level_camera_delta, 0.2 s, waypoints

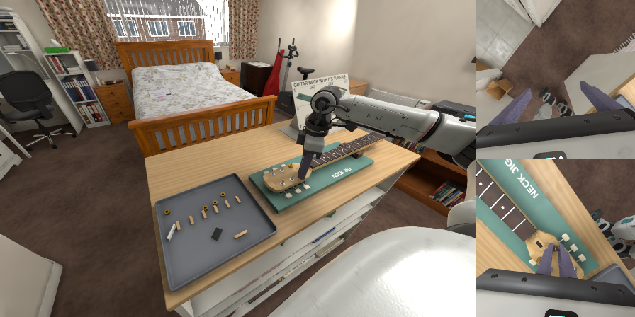R 226 405 427, 0 100 0, -34 0 -94, 15. L -470 266 51, 0 100 0, 17 0 99, 128. Base. Camera 468, 0 62 78, 100 0 0

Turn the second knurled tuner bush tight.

R500500500500483500510
